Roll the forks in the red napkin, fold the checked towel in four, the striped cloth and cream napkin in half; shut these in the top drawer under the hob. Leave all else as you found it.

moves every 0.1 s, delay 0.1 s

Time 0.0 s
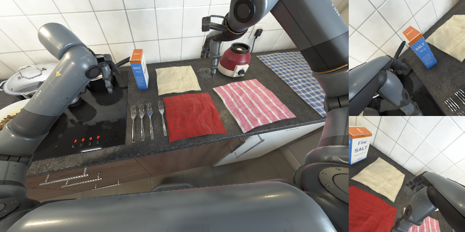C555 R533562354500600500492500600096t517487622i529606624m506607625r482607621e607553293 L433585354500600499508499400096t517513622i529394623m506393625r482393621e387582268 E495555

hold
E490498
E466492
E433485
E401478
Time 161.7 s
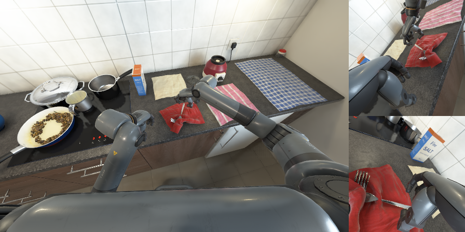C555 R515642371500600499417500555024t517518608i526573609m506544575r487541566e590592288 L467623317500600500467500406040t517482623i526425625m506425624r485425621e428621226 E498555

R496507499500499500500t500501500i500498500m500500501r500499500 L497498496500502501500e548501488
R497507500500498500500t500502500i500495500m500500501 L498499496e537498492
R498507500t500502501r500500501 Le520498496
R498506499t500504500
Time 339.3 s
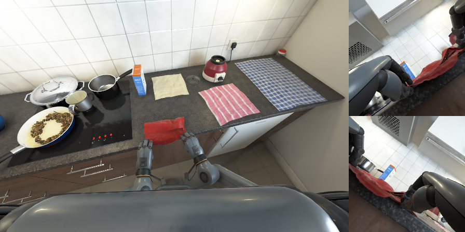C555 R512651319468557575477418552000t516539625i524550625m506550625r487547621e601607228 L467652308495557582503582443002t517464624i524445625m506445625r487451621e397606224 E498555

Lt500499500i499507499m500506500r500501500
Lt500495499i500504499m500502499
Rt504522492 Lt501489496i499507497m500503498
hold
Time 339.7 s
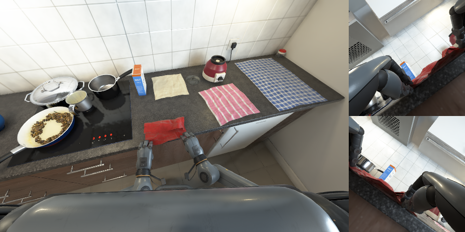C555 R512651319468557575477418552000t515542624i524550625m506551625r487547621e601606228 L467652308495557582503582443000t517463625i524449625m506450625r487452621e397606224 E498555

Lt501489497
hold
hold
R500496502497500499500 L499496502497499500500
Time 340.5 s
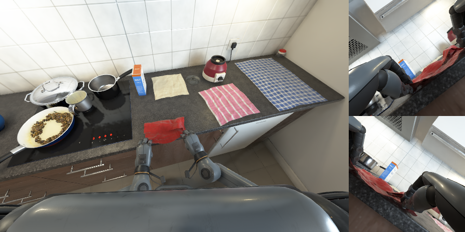C555 R512649320470565570474424560000t515542624i524550625m506551626r487547621e601606225 L466649309495565576504576435000t516462624i524449625m506450624r487452621e395604222 E498555

R498486507489501495500e470511465 L499484507488500499500
R499486507490501495500e464513466 L498485507489500499500
R499486508492500496500e477509485 L498487506490500500500
R498488508492500496500e500504510 L498488508490500500500
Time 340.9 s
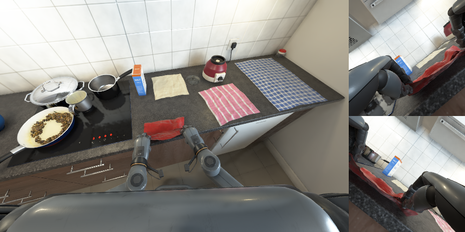C555 R512643323475577559470436571000t515543624i524551625m506551626r487547621e590610213 L466643312496577564505564423000t516461624i524449625m506450624r487452621e392601222 E498555

R498491509490500495500e518499533 L499488511489500499500
R498494510487500494500e524497545 L499487512488500499500
R498494510486500494500e521496548 L498488512487500499500
R497494507488500494500 L498490511488500499500
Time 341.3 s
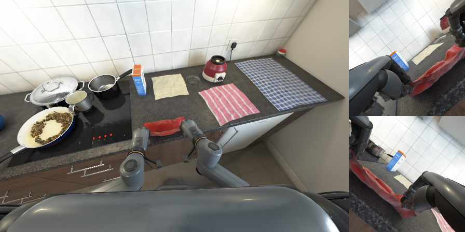C555 R511639326480587546465450579000t515543624i524551625m506551626r487547621e595610224 L465638316497587549505549413000t516461624i524449625m506450624r487452621e391600223 E498555

R498496503493500496500 L499494506492500500500t502488496
Lt502489497
L500499499
R500499500
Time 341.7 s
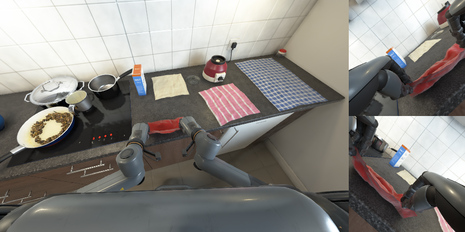C555 R511638327484591538463459584000t515543624i524551625m506551626r487547621e599609235 L465636318497591540505540409000t516461624i524449625m506450624r487452621e392601227 E498555

hold
hold
R499496507494500498500 L497495509495499499500
R498492513489500496500 L495489516489499499500
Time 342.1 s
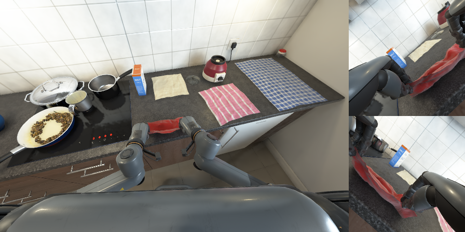C555 R511638328484592537463460584000t515543624i524551625m506551626r487547621e598609235 L465636318497592539505540408000t516461624i524449625m506450624r487452621e392601227 E498555

R497492516487500494500 L495489519486500499500t502488496e499501528
R497494515487500494500 L495491518486501499500
R497494513489499495500t504520492 L495493516488500500500
R498495511491500495500 L496495513490500500500t502486496i499509497m500503499
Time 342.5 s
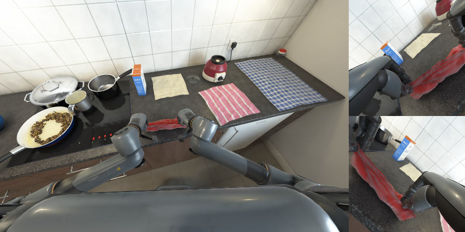C555 R509635333491598519461479590000t515543624i524551625m506551626r487547621e597608251 L462631325499598521506521402000t516461624i524449625m506450624r487452621e392602236 E498555

R498496510492500496500e493495527 L497496513491500500500t502488496i499508497
R498497511492500496500e493494526 L497496513491500499500t502487496i499510497
R497499511492500496500 L497497513491500499500t502484494i499510496m500504498
R497499509492500496500 L497499512492500500500t503482494i499511496m500504498
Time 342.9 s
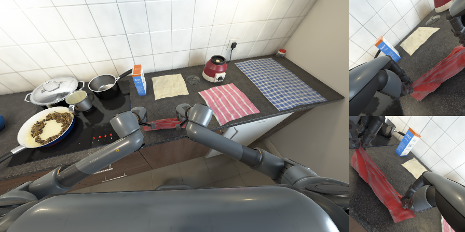C555 R508634338498600506460493591000t515543624i524551625m506552626r487547621e594607263 L461630331500600506506506400000t516461624i524449625m506450625r487452621e393602246 E498555

R498499505495500498500 L498499507495500500500t503480493i499513495m500505498
Lt503479492i499514494m500506497
Lt503482493i499512495m500505497
R501499499 Lt502487496i499509497m500503499
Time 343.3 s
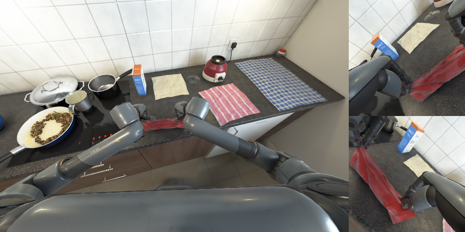C555 R508634340500600500460500592000t515543624i524551625m506552626r487547621e592606269 L461630333500600500506500400000t516460624i524449625m506450625r487452621e394602251 E498555

Lt502490497i499508497
L500500501
hold
hold
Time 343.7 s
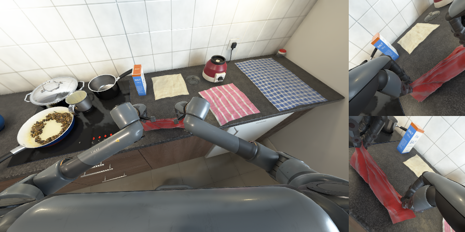C555 R508633340500600500460500592000t515543624i524551625m506552626r487547621e592606269 L461630333500600500506500400000t516460624i524449625m506450625r487452621e394602251 E498555

hold
hold
hold
hold
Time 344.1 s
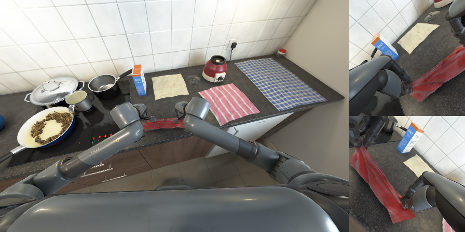C555 R508633340500600500460499592000t515543624i524551625m506552626r487547621e592606269 L461630333500600500506500400000t516460624i524449625m506450625r487452621e394602251 E498555

hold
R500499502498500499500 L499499502498500500500
R499497505497500498500 L499499504497500500500
R498496507497500498500 L499499506496500500500
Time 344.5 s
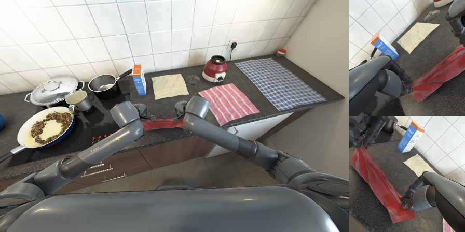C555 R508633341501600499460501592000t515543624i524551625m506552626r487547621e591606270 L461630334500600499506499400000t516460624i524449625m506450625r487452621e395602252 E498555

R498496507497500498500 L498499507496500500500
R499496506496500498500 L498498506496500499500
R498496505496499499500 L499498505497500499500
R499498503 L499498503498500500500
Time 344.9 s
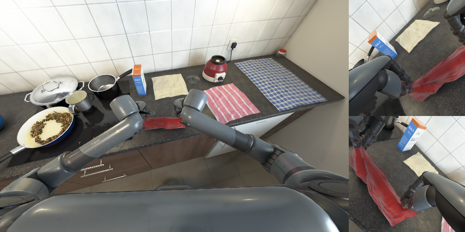C555 R507631343503600493460508591000t515543624i524551625m506552626r487547621e589605274 L460629336501600493506493400000t516460624i524449625m506450625r487452621e396602255 E498555

hold
hold
hold
hold
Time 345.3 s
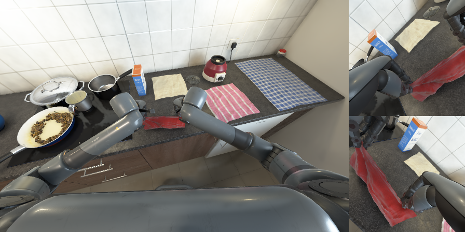C555 R507631344503600492459508591000t515543624i524551625m506552626r487547621e588604276 L460629336501600491506491401000t516460624i524449625m506450625r487452621e396602257 E498555

R499503505496500498500 L498504508496500500500
R497505510492500496500 L496508517491500500500
R496507513491500495500 L496510522489500499500t502488496i499509497m500503498
R497508513491500495500 L495510521490500499500t502487495i499510496m500504498
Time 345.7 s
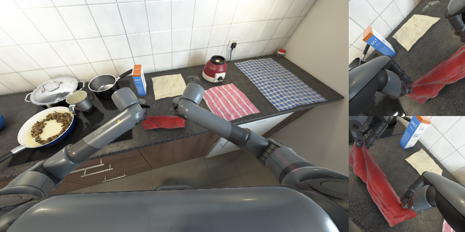C555 R506632346507599485460517590000t515543624i524551625m506552626r487547621e585603280 L459631341501599483506483402000t516460624i524449625m506450625r487452621e398601261 E498555

R497508512491500496500 L495511519491500499500t503485495i499511496
R497508511491500496500 L496512517491500500500t503482494i499511496m500505498
R498510510492500496500 L496514516491500500500t503480493i499512495m500505497
R498511510493500496500 L496516515492500499500t503479492i499513495m500506497
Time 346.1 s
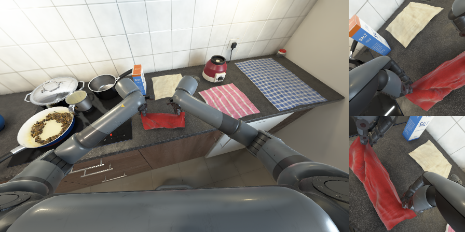C555 R505636351513595471462532587000t515543624i524551625m506552626r487547621e578601287 L457637349502595468505468405000t516460624i524449625m506450625r487452621e402600269 E498555

R498511509494500497500 L497516512494500499500
R498511507496500498500 L497515510496500500500i499514494
R499511505497500499500 L497514507497500500500
R500510504498500499500 L498513504498500500500
